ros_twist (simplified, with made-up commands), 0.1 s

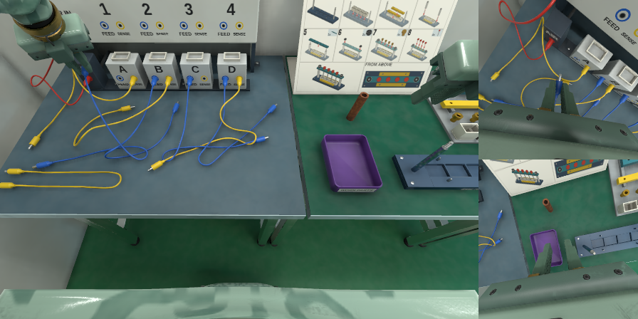R 466 -344 211, 34 0 -94, 0 -100 0, 26. L 615 371 160, 30 13 -94, 38 -93 -1, 12. Base. Head 0 59. Camera 155 0 506, 51 0 -86, 0 -100 0

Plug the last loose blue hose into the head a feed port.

right_twist: {linear: {x: 0.000, y: 0.000, z: 0.000}, angular: {x: 0.00, y: 0.00, z: 0.00}}
right_gripper: {position: 0.026}
left_twist: {linear: {x: 0.045, y: -0.039, z: -0.174}, angular: {x: -0.07, y: -0.01, z: -0.66}}
left_gripper: {position: 0.000}
cmd_vel: {linear: {x: 0.000, y: 0.000}, angular: {z: 0.00}}
head: {pan: 0.00, tilt: 0.00}
